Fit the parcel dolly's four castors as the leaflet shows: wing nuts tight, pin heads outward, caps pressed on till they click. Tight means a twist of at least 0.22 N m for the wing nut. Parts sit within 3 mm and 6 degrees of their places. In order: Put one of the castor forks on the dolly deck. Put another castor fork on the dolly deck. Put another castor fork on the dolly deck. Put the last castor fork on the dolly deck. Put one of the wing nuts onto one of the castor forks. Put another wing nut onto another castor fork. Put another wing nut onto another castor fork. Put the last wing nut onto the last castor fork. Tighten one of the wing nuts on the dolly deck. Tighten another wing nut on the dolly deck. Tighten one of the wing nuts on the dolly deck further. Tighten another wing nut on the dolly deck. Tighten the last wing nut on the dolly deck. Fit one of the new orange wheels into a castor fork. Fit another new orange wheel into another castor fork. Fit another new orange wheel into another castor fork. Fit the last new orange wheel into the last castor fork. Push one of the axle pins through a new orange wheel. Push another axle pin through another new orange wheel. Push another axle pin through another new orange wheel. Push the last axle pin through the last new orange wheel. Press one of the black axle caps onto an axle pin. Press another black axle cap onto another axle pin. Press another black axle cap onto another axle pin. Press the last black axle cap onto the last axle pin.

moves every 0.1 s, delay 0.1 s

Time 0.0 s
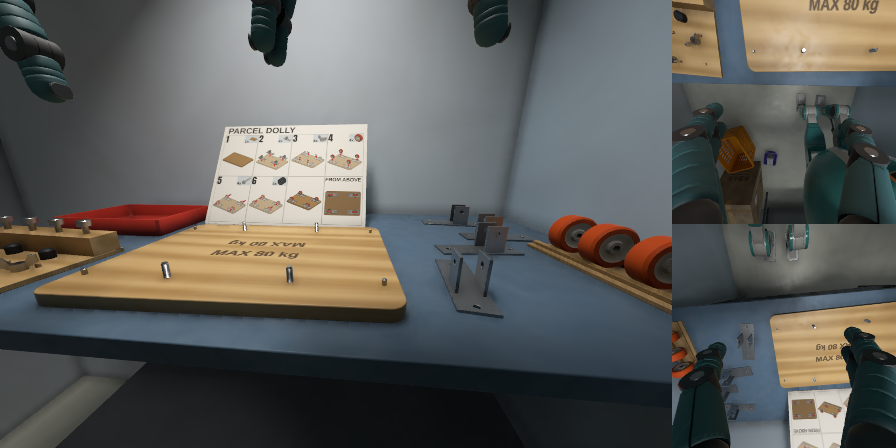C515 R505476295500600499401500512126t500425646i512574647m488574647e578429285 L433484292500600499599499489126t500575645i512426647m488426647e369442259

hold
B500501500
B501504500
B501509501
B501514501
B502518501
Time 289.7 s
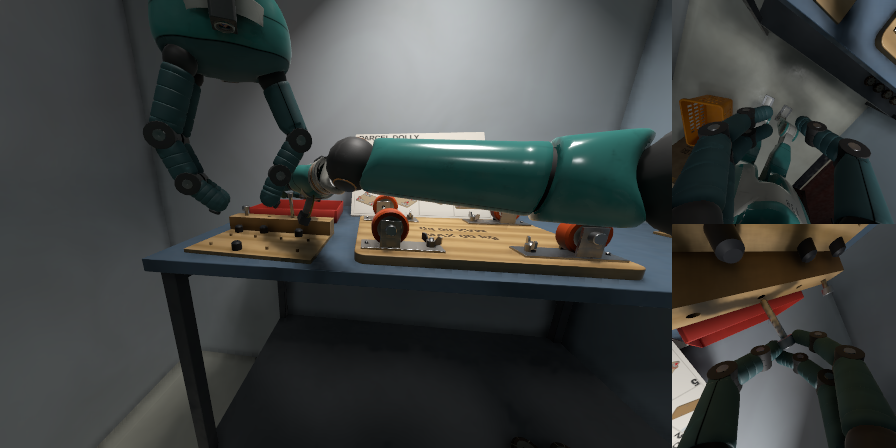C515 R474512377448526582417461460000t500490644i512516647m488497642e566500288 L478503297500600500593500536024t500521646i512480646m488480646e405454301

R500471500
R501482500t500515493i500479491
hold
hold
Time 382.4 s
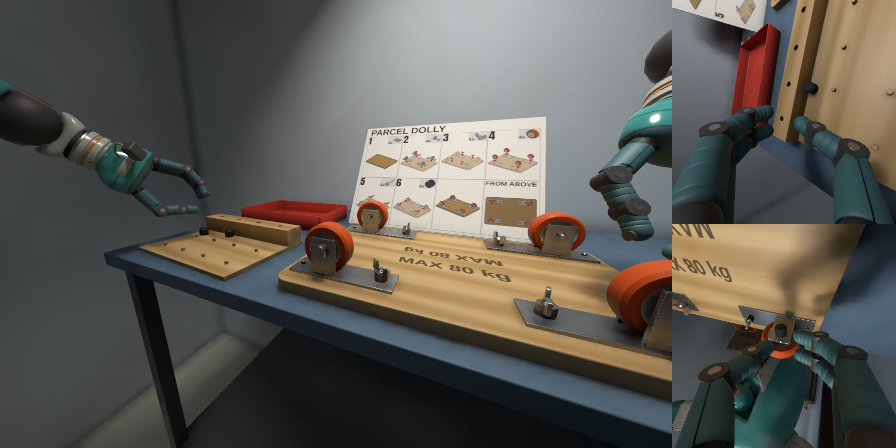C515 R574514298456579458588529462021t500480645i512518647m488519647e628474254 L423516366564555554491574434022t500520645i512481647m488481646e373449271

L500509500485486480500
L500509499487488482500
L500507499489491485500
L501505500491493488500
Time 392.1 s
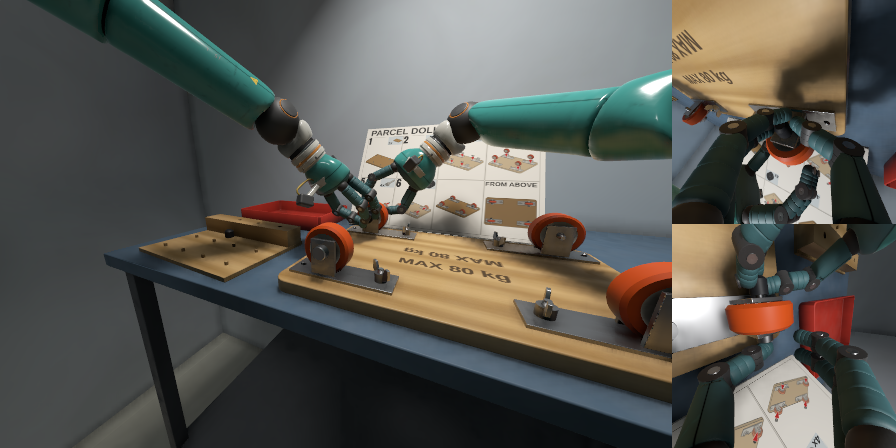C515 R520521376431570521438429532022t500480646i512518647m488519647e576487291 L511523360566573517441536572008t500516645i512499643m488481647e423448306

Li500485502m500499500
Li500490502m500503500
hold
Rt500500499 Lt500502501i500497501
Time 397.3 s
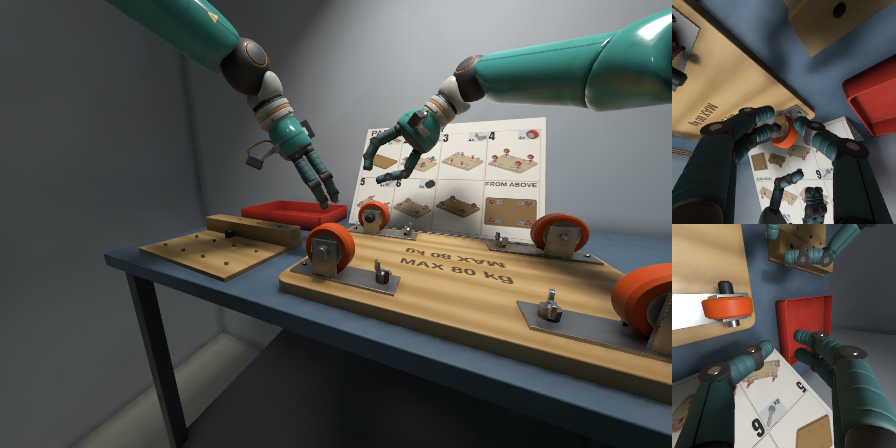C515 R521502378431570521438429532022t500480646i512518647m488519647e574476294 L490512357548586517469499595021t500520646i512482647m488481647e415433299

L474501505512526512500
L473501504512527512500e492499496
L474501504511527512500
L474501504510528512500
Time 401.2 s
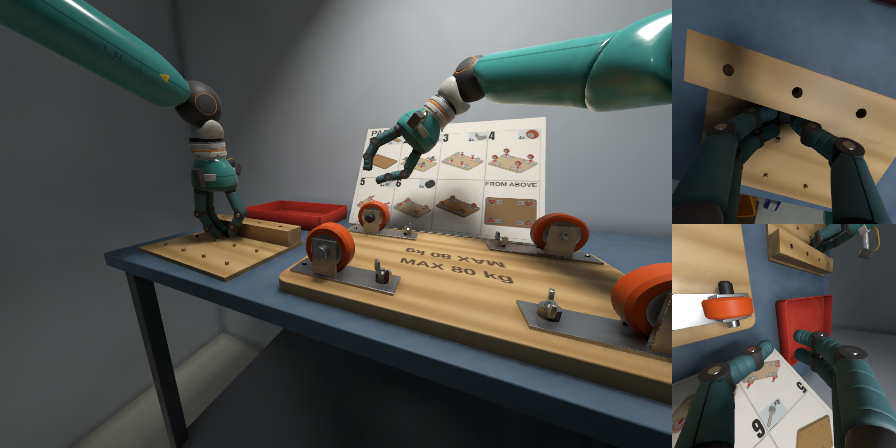C515 R521502378431570521438429532022t500480646i512518647m488519647e574476294 L439531363501599514598502478012t500516645i512485647m488489647e402445297

Lm500505500
Lm500505500
Lt500498499i500503499m500501499
Lt500494498i500505498m500503498
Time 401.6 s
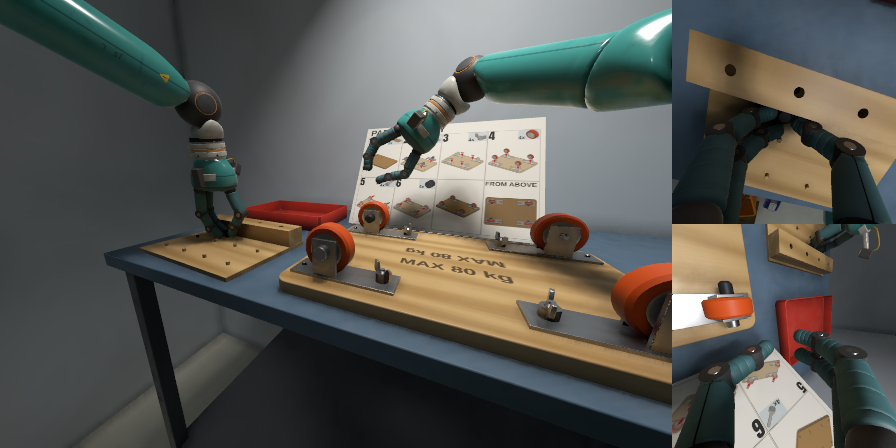C515 R521502378431570521438429532022t500480646i512518647m488519647e574476294 L439531363501599514598502478010t500516645i512485647m488494647e402445297

Lt500492497i500507497m500504497
Lt500494498i500506498m500502499
Lt500498499i500504499m500499500
Lt500499500m500498501
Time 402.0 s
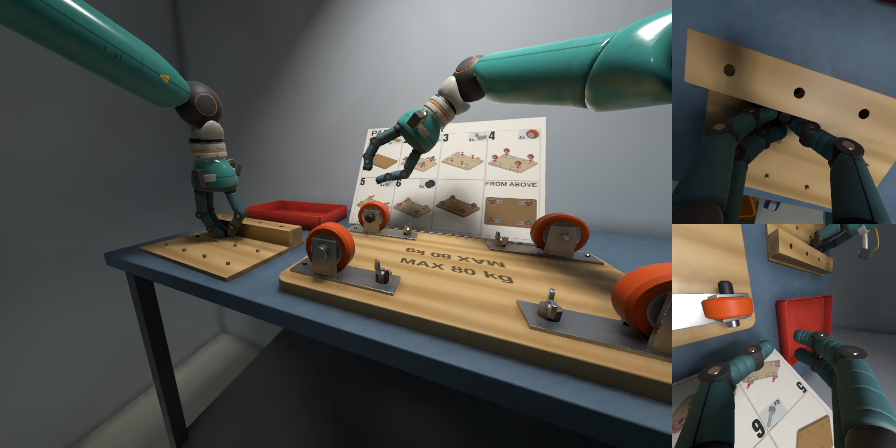C515 R521502378431570521438429532022t500480646i512518647m488519647e574476294 L439531363501599514598502478006t500514644i512485646m488496644e402445297

hold
L500499499
L498498495
L496497491e495493495
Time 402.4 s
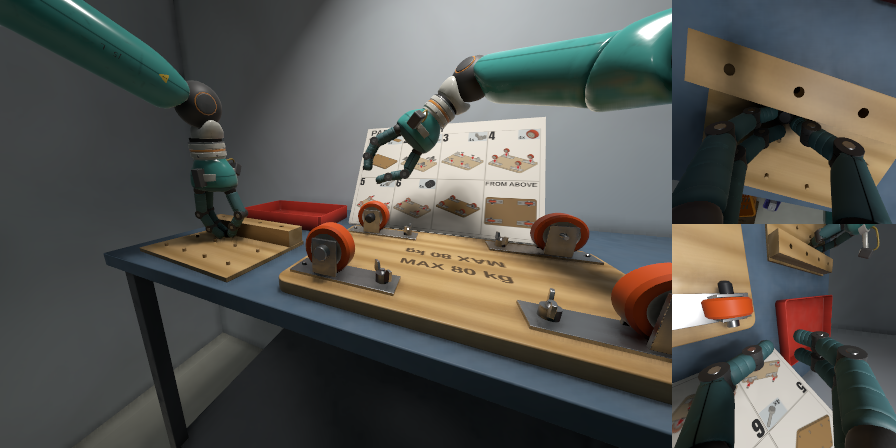C515 R521502378431570521438429532022t500480646i512518647m488519647e574476294 L439531363502599514598502478007t500515645i512486646m488495645e402445297

L496499491
L498502493
L498503496t500496499m500501500
L499502498i500505499
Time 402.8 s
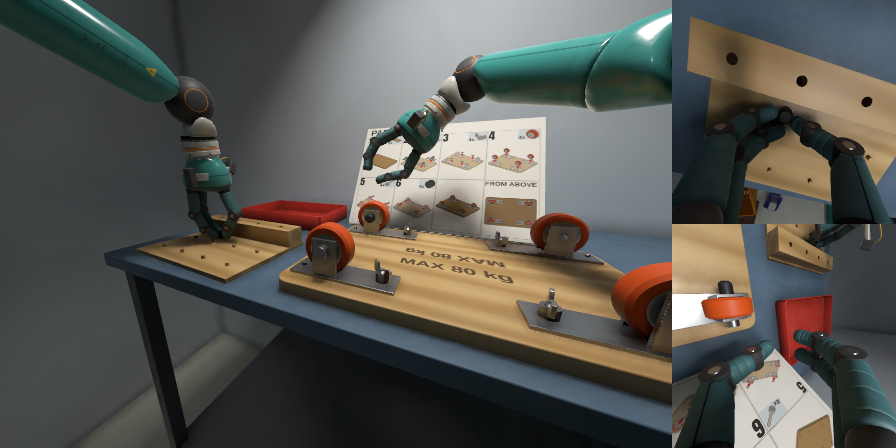C515 R521502378431570521438429532022t500480646i512518647m488519647e574476294 L437530360502599514598501478007t500515645i512486646m488495645e399443295

Lt500495498
Lt500494498i500507498m500501500
Li500508497
Lt500494498m500501500
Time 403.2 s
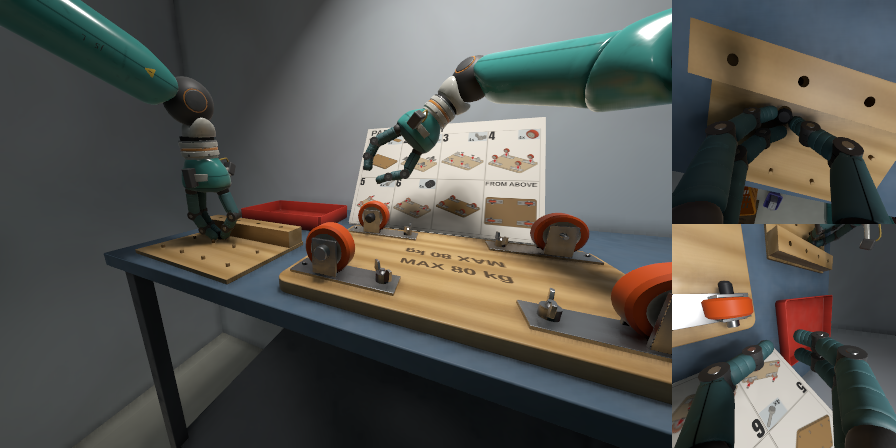C515 R521502378431570521438429532022t500480646i512518647m488519647e574476294 L437531359502599514598502478005t500514645i512485647m488497645e399443295

Lt500493498i500510497m500502500
Lt500494498i500509497m500501500
R500491500 Lt500497499i500504499
R500477500 Lt500501500i500500499m500499500
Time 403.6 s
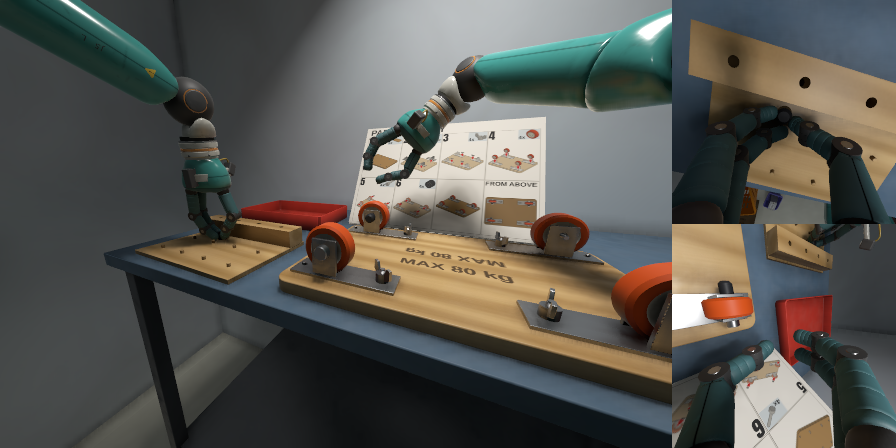C515 R521502378431570521438429532022t500480646i512518647m488519647e574476294 L437531359502599514598502478004t500513645i512485647m488498644e399443295

R500466500 Lt500502500i500498500m500497500
R500462499 Lt500503500i500497500m500496500
R500464500 Lt500504500i500496500m500495500
R500468500 Lt500506500i500495500m500488501
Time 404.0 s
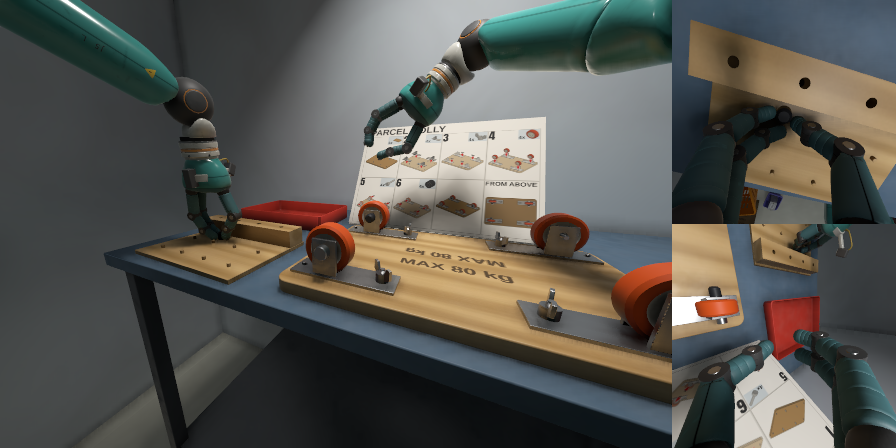C515 R521487378431569521438429532022t500480646i512518647m488519647e573468295 L437531359502599514598502478009t500516645i512483647m488495644e399443295

R500478500 L500494500502501500500t500504500i500498500m500488502
R500491500 L500484500505502500500m500489502
L499481500512504501500
L499488499521506503500
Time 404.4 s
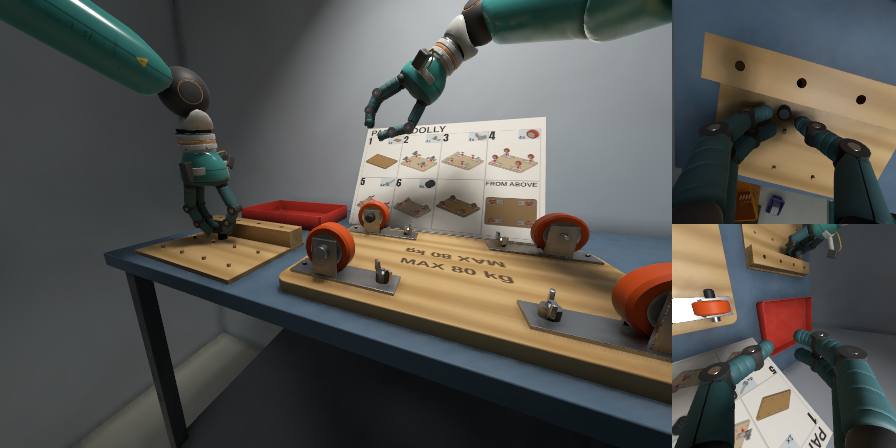C515 R521479378431570521438429532022t500480646i512518647m488519647e570461295 L437527359502598520597503476021t500520645i512480647m488483646e398441293

L500493498526508504500
L501494498526509504500m500499500
L502495499525509504500
L502496499525508505500
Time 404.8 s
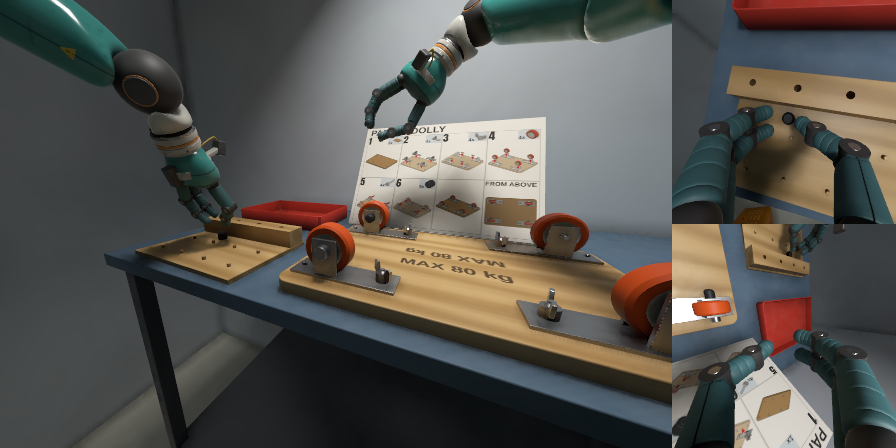C515 R521479378431570521438429532022t500480646i512518647m488519647e570461295 L437523359500584554593520469022t500520645i512480647m488481646e390438286

L502496500519505504500
L501497501509502501500
hold
hold
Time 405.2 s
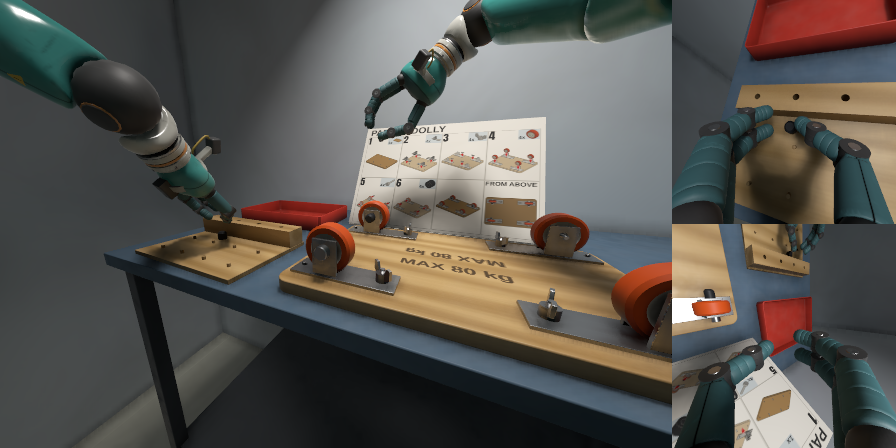C515 R521479378431570521438429532022t500480646i512518647m488519647e570461295 L438522359500571571590531469023t500520645i512480647m488481646e385442283

L500500500
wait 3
L499485500t500499500i500503499m500501500e499492495
L499473500t500495499i500505499m500504499e497485490
L500480500t500499500i500502499m500501500e498490493
L500494500500500501500i500499500
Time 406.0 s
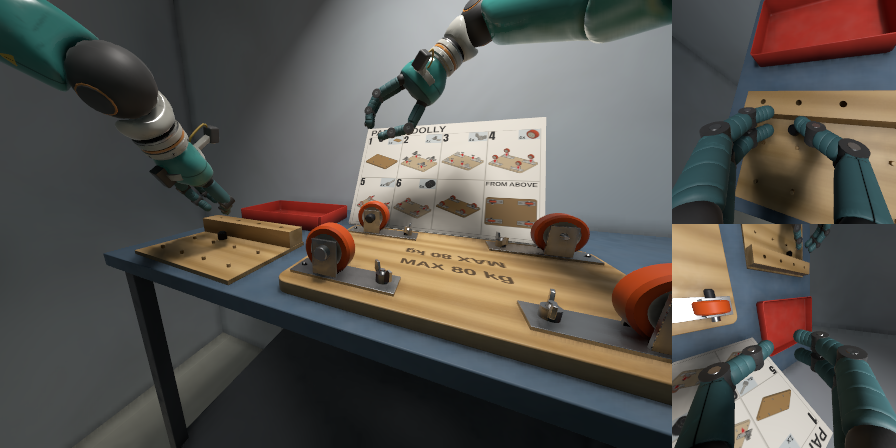C515 R521480378431570521438429532022t500480646i512518647m488519647e570461295 L438516359500571571590530469020t500519645i512482646m488482646e385439281

Lt500502501
hold
B501500500
B508496501
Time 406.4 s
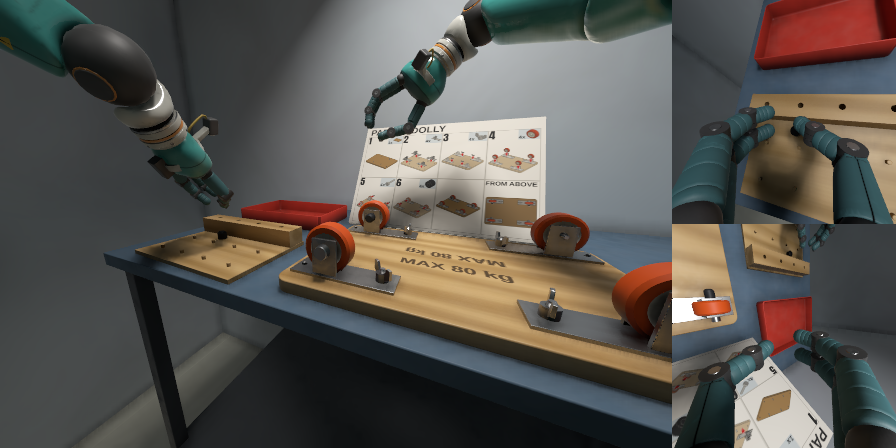C515 R521479378431570521438429532022t500480646i512518647m488519647e570461295 L438514359500571571590531469020t500519645i512482646m488482646e385438281

B520489502
L502501502500500500500 B528484503
B527485503
R501501501 B515492502
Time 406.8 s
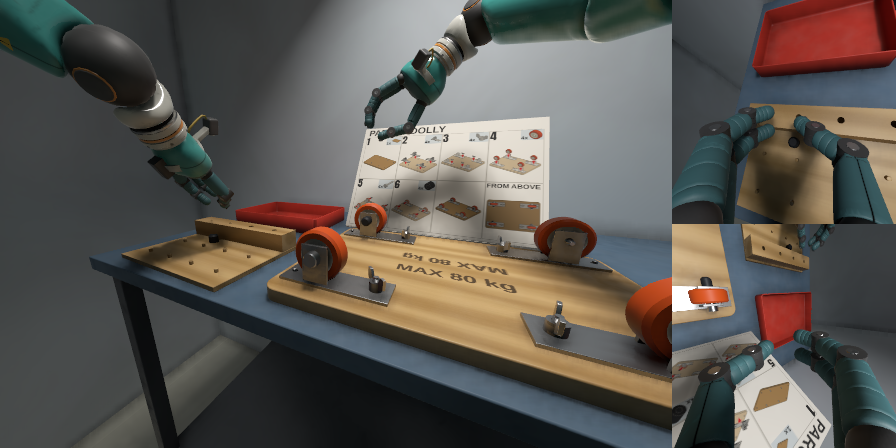C515 R521479378431570521437429532022t500480646i512518647m488519647e570461295 L438514359500571571590531469021t500520646i512481646m488482646e385438281

hold
hold
hold
hold
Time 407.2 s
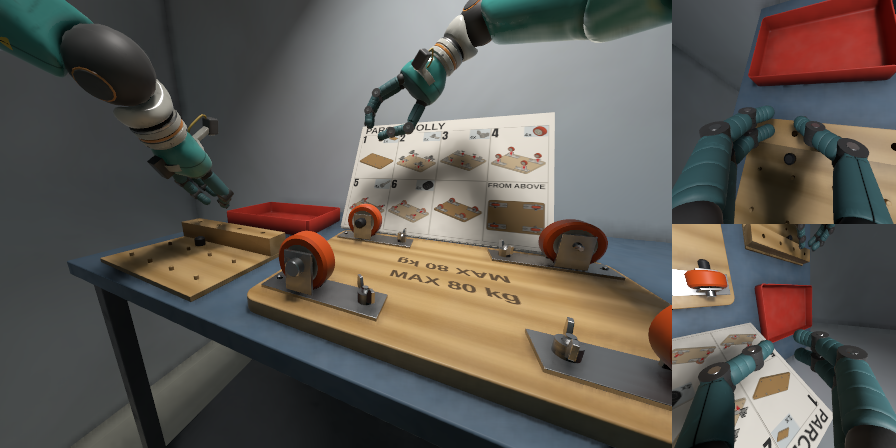C515 R521479378431570521437429532022t500480646i512518647m488519647e570461295 L438514359500570571590531469021t500520646i512481646m488482646e385438281

hold
hold
hold
L500500500
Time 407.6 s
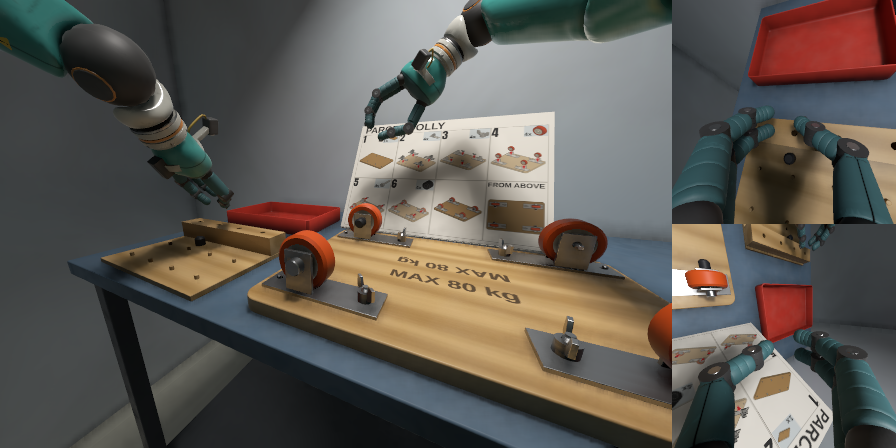C515 R521479378431570521438429532022t500480646i512518647m488519647e570461295 L438514359500571571590531469021t500520646i512481646m488482646e384438280

hold
L500500500499500500500
L496498497491499501500
L492496493481497501500
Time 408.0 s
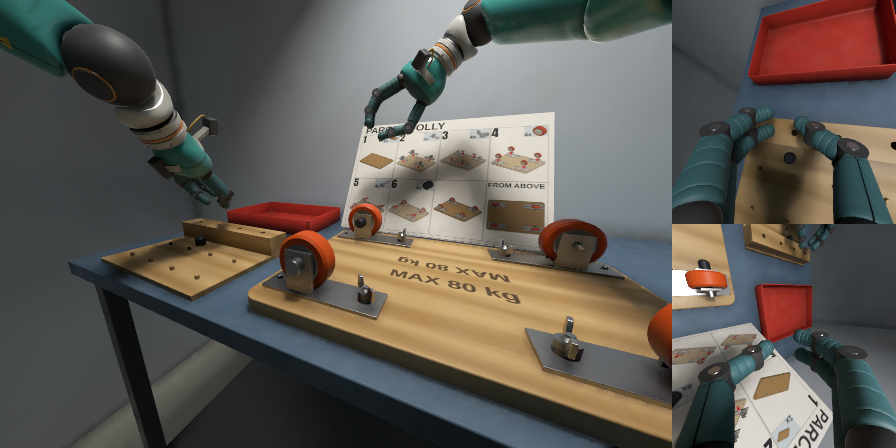C515 R521479378431570521438429532022t500480646i512518647m488519647e570461295 L438514359500571570590531469021t500520646i512481646m488482646e384438280

L492500491475496500500
L492509490474497500500
L492514490474497501500
L492516491473496501500
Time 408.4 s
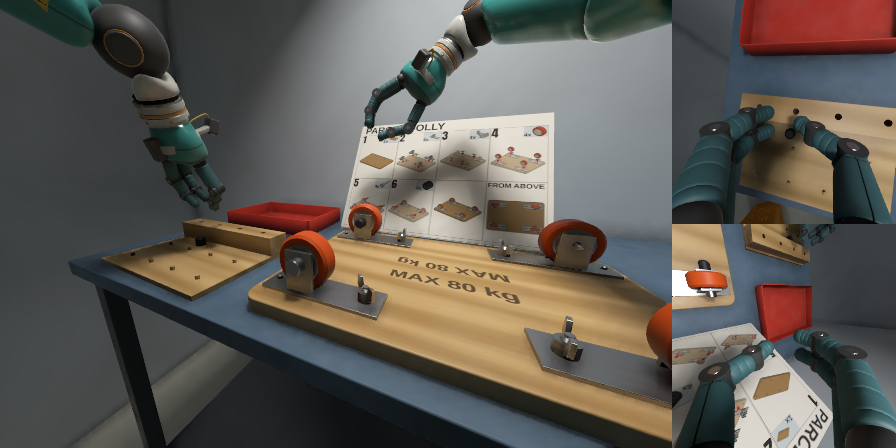C515 R521479378431570521438429532022t500480646i512518647m488519647e570461295 L434515355497590544591520464021t500520646i512481646m488482646e388434282

L494515491475496501500
L495514492479497501500
L497509495487499500500
hold
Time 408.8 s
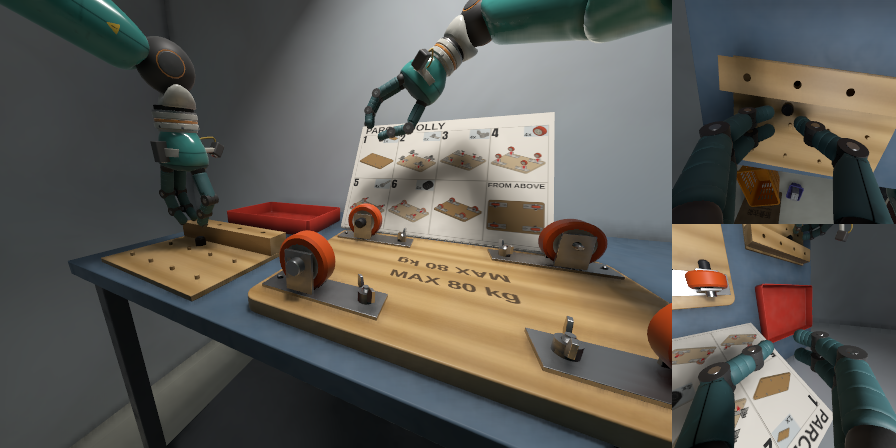C515 R521479378431570521438429532022t500480646i512518647m488519647e570461295 L431522351495600509593508464021t500520646i512481646m488482646e395437289

hold
hold
hold
L501511501e505499503
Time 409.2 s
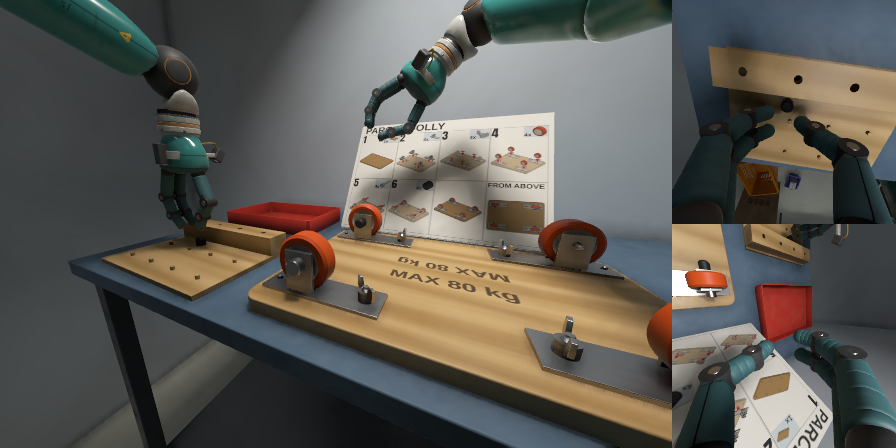C515 R521479378431570521438429532022t500480646i512518647m488519647e570461295 L431523350496600505593506463021t500520646i512481646m488482646e396437290

L502521501e508503507
L502520500e504509507
L501515500e501506503
L500508500500500500500e502502502
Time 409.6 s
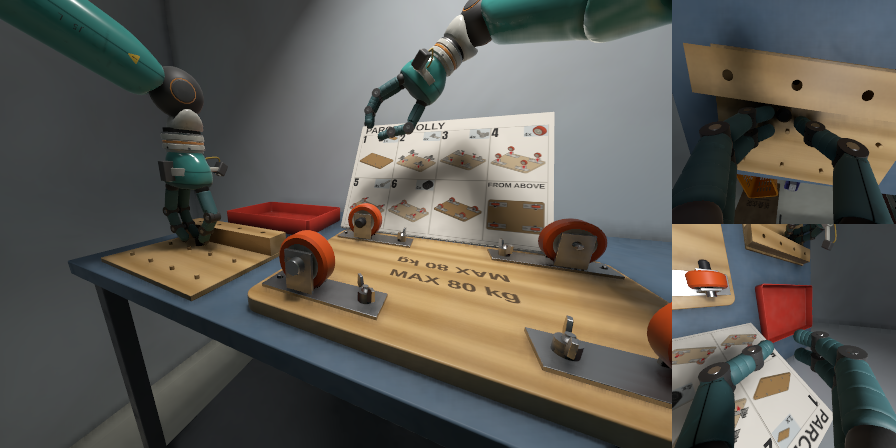C515 R521479378431570521438429532022t500480646i512518647m488519647e570461295 L432530350496600505593506464021t500520646i512481646m488482646e397439292

Le501501501
hold
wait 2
L499501500t500495500i500504500m500504500
L498501500
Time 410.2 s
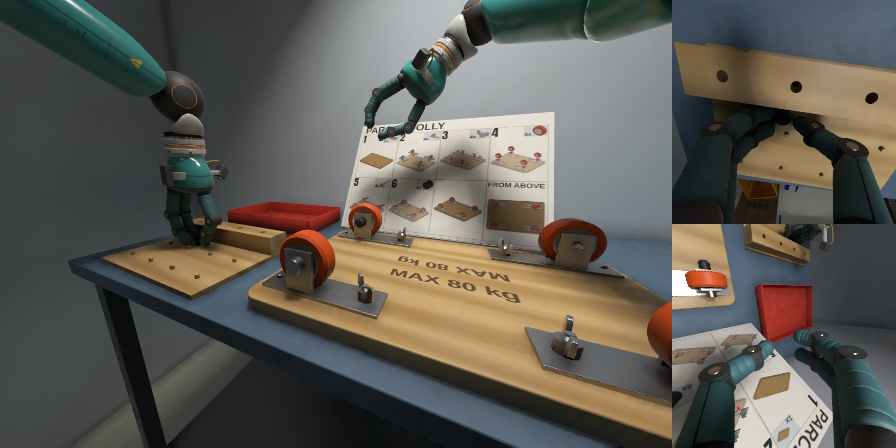C515 R521479378431570521438429532022t500480646i512518647m488519647e570461295 L432531350496600505593506464020t500519645i512481646m488482646e398439293

Lt500495500i500504500m500504500
Lt500495500i500504500m500504500
Lt500501500i500499500m500504500
Lt500501500m500504500
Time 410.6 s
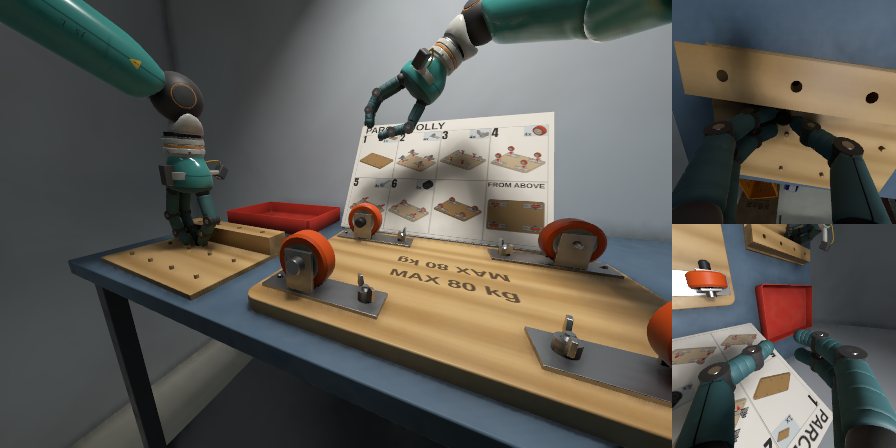C515 R521479378431570521438429532022t500480646i512518647m488519647e570461295 L432531350496600505593506464012t500515646i512484647m488486646e398439293

Lm500504501
Lm500504500
Lm500505500
Lt500498499i500502499m500502499
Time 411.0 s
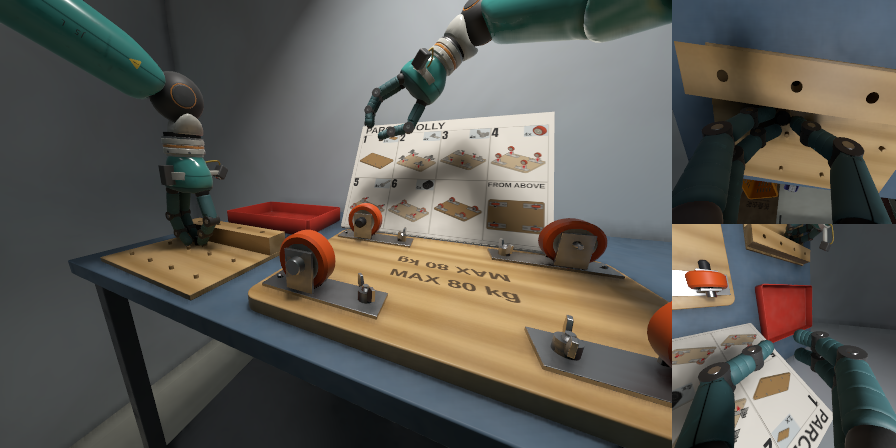C515 R521479378431570521438429532022t500480646i512518647m488519647e570461295 L431531350496600505593506464011t500515645i512483647m488491647e398439293

Lt500495499i500504499m500503499
Lt500492497i500507498m500504497
Lt500492497i500507498m500505498
hold
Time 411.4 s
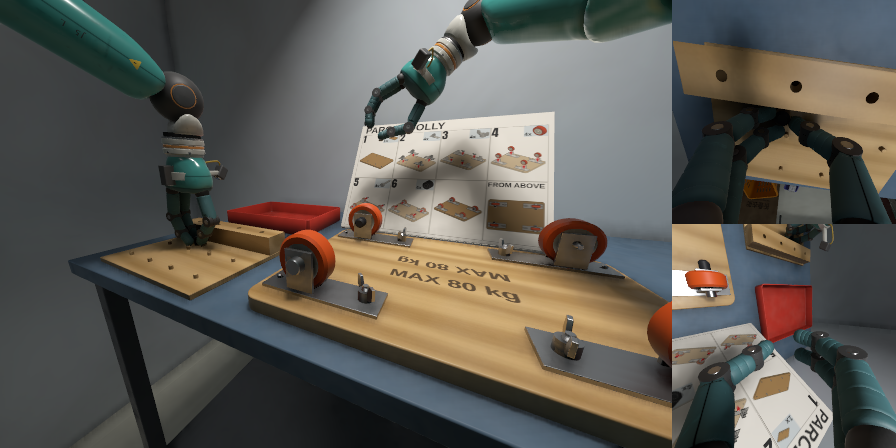C515 R521479378431570521438429532022t500480646i512518647m488519647e570461295 L431531350495600504593506464006t500513645i512484646m488495646e398439293

Li500508498
hold
hold
L497496499i500509497
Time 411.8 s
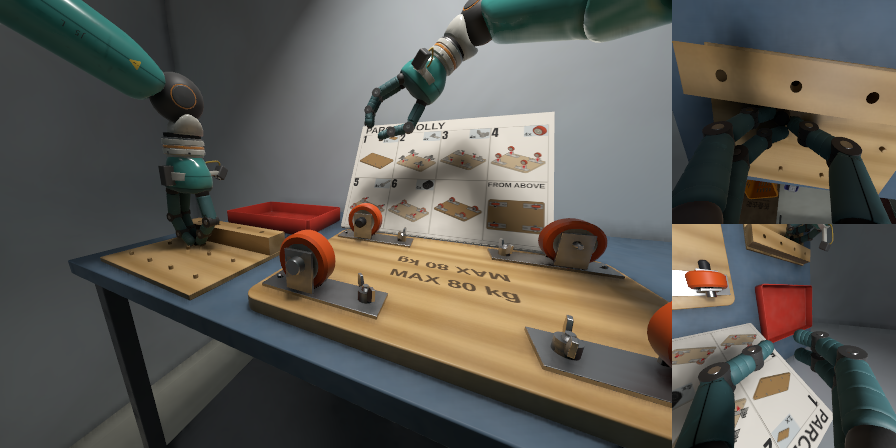C515 R521479378431570521438429532022t500480646i512518647m488519647e570461295 L431531350495600504593506464004t500512644i512483647m488499644e398439293

L494492496
L490494493
L487498491
L485500491
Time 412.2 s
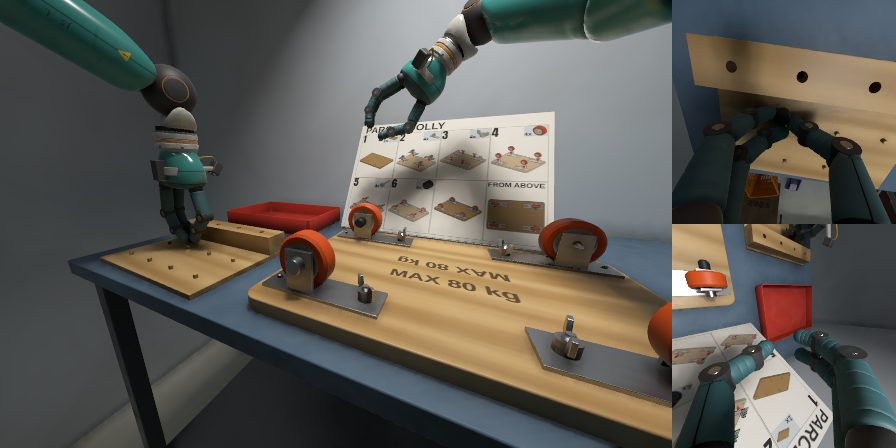C515 R521479378431570521438429532022t500480646i512518647m488519647e570461295 L429529349495600505593506464003t500512644i512483647m488499644e395438290

L486501491
L491505494
L497507498
L499506500
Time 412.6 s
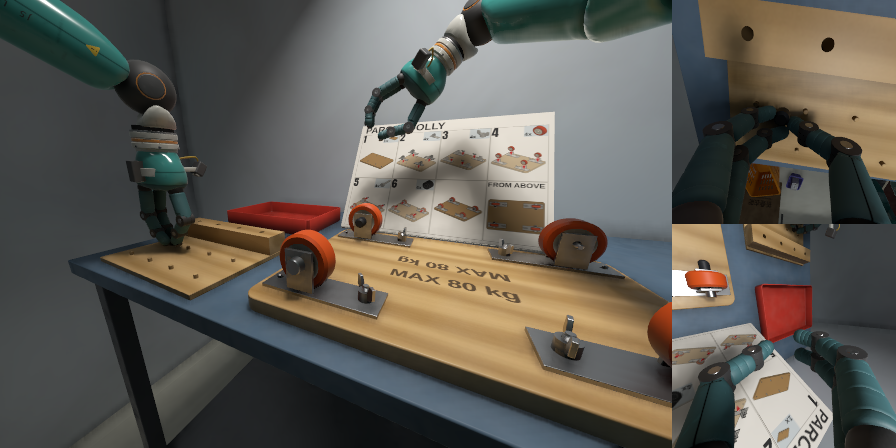C515 R521479378431570521438429532022t500480646i512518647m488519647e570461295 L424530345496600505593506464003t500512644i512484647m488499644e390439287

L500502500
hold
hold
hold
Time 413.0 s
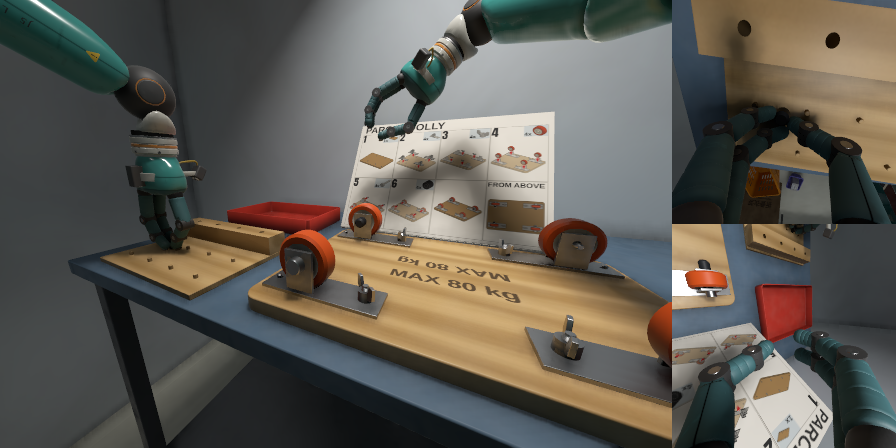C515 R521479378431570521438429532022t500480646i512518647m488519647e570461295 L423531345495600505593506464003t500512644i512484647m488499644e390439287

hold
R506494484498500494500 Lt500497499i500505499
R511488468496500487500 Lt500500501i500501500
R515486460495500483500 Lt500502500i500498500m500498500
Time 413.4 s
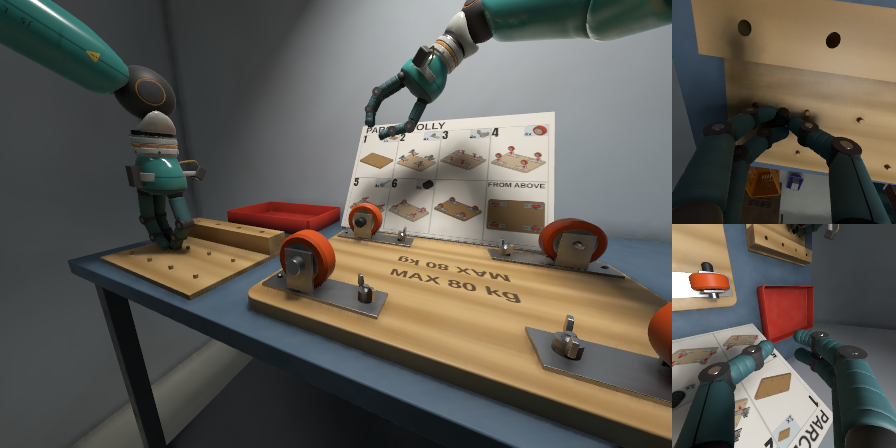C515 R522478375434572520435431533022t500480646i512518647m488519647e573462294 L423531345496600504593506464004t500512644i512484647m488499644e391439287

R515485458494500482500 Lt500503500i500497500m500497500
R515485458494500482500 Lt500504499i500496499m500495500
R515485458494500482500e516479492 L500499500501499501500t500506500i500495500m500489501
R515484458494500482500e517470489 L501490500503496503500t500508501i500497500m500486502e498497497
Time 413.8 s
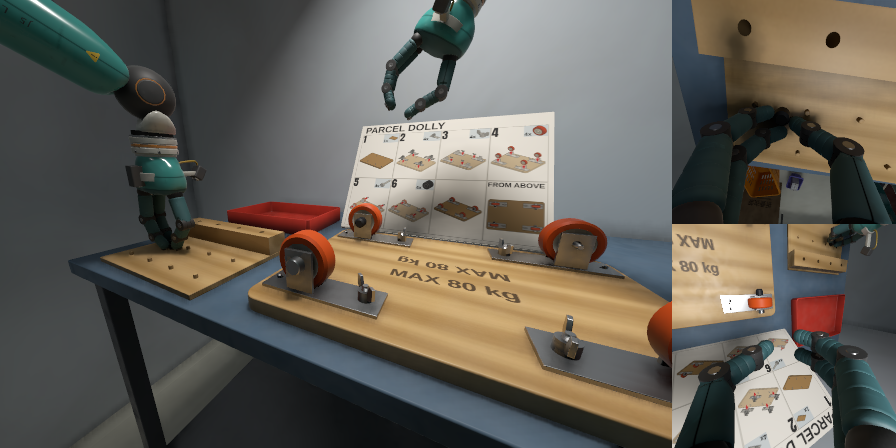C515 R529472357455588515420453537022t500480646i512518647m488519647e583459292 L423531345496600504593506464009t500515644i512481647m488496644e390439287

R515484457494500483500e516464486 L501481500507493506500t500506501i500501500m500488502e496494493
R515486458493500483500e514462485 L501483499513487511500t500502501e501492497
R515485459493500483500e510461484 L503490499518483515500m500496501e509491503
R514487462494500484500e507465484 L503495499522481516500t500499500e511498508
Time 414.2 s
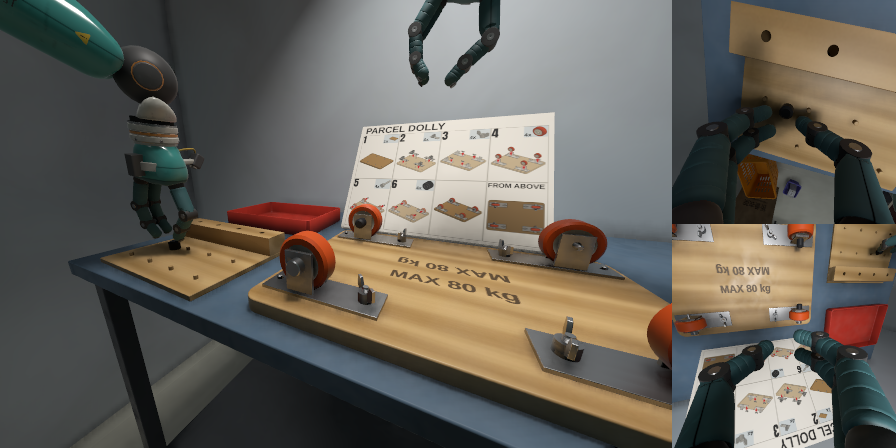C515 R536466338480598507411479540022t500480646i512518647m488519647e591445286 L423525345484598514595519476023t500522645i512479646m488483646e390437285

R512489469495499487500e504471486 L504495500524481514500e514501512
R507493482497500492500e502483491 L504495500526482513500
R502498494 L504496500527483512500
L504498501528484510500
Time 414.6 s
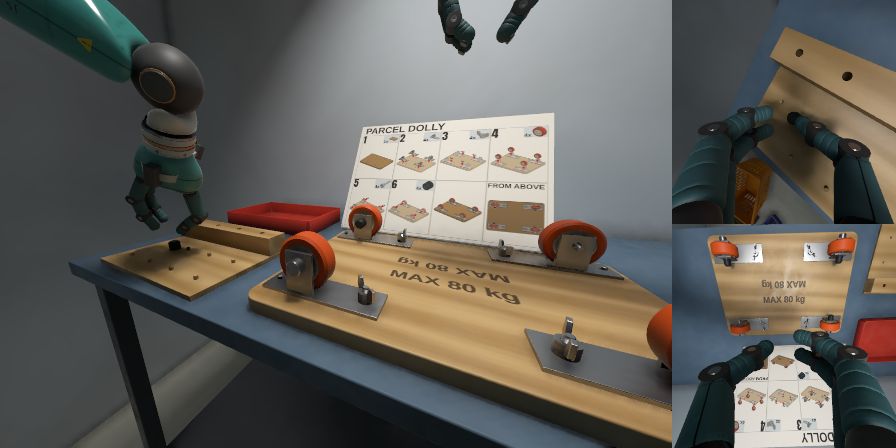C515 R542461325500600501409500541022t500480646i512518647m488519647e593433280 L424523345456582537590542513023t500521645i512480646m488481647e397436290

L505499502529486509500
L504502501529488508500
L504504501527490507500
L503503501517494504500e523513513
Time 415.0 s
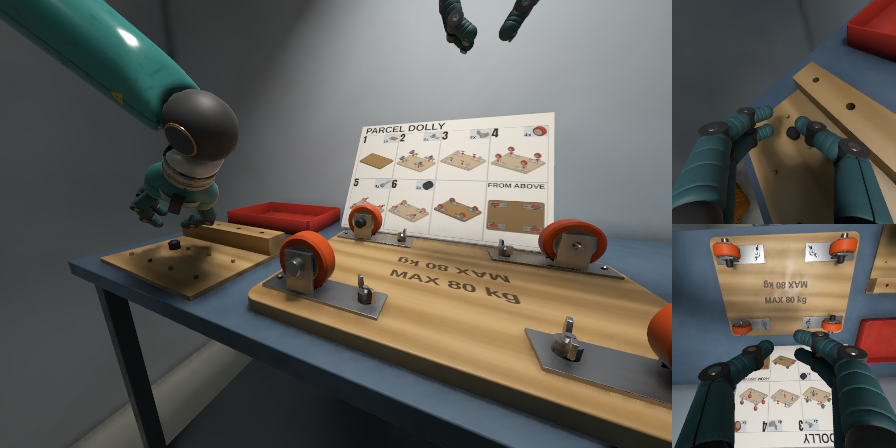C515 R542461325500600500409500541022t500480646i512518647m488519647e593433280 L425522346435554554576542550023t500521645i512480646m488481647e409442300

hold
hold
hold
hold
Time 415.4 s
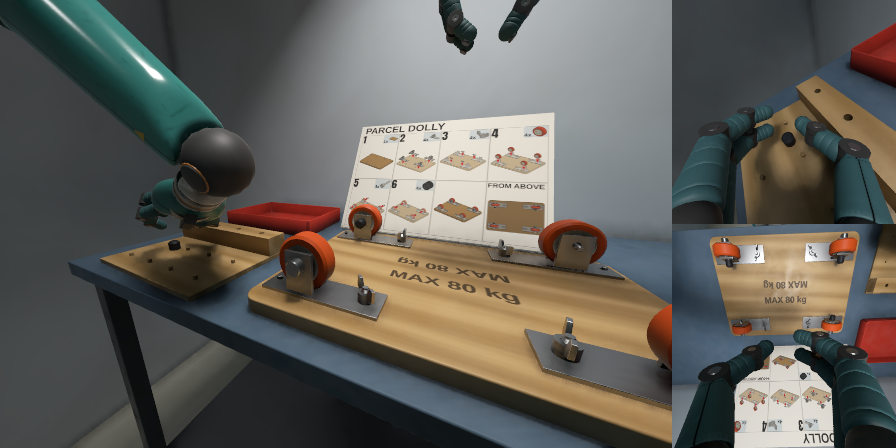C515 R542462325500600500409500541022t500480646i512518647m488519647e593433280 L425522346430543557571537560023t500521645i512480646m488481647e415445303

hold
L496511500
L493522500500499500500
L495523500
